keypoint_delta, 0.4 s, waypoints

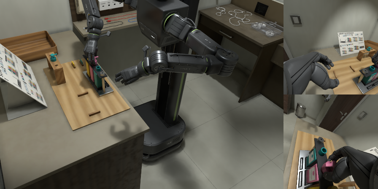R -234 733 1098, 0 100 1, -21 1 -98, 25, tips 12 19 104, 21 56 105, 5 58 105, -8 36 47, -18 35 43. L -56 638 836, -34 76 56, 85 0 52, 36, tips 12 -15 104, 20 -63 106, 5 -63 106, -9 -34 56, -18 -33 50. Base. Camera 1698, 3 66 75, 100 -4 0

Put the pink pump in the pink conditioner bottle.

R500502501514500473482499528t505523493i498488496m500488495r500499501l501499501 L500500500t500501501m500499500l500500500 B500500500
